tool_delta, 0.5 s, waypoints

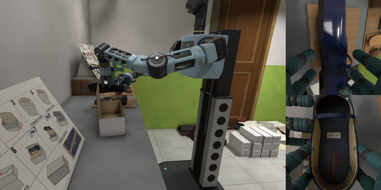R -144 236 1055, -51 32 -80, -1 93 37, 59, tips 19 -36 131, 19 39 131, -19 34 131, -19 -32 131. L -209 210 1027, -2 84 54, -9 -53 84, 56, tips 19 36 131, 19 -36 131, -19 -36 131, -19 36 131. Base. Camera 381, 1 26 96, 100 -4 0

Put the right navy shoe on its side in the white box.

R500500500500500500485t500518497i500473495m500473493r500524493 L500500501500500500466t500486499i500518498m500517497r500482498 B500500500
